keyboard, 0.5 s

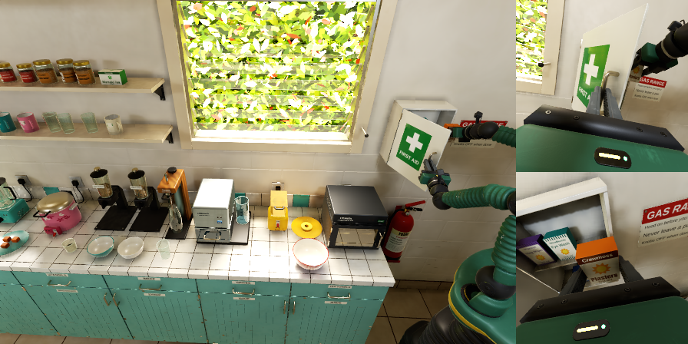R 991 640 1314, 5 50 86, 100 0 -5, 64. L 811 698 1134, 22 -11 97, 97 1 -22, 10. Base. Camera 2228, 0 55 83, 100 0 0

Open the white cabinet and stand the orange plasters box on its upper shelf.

R> a8 f4 w71 x4 L> x10
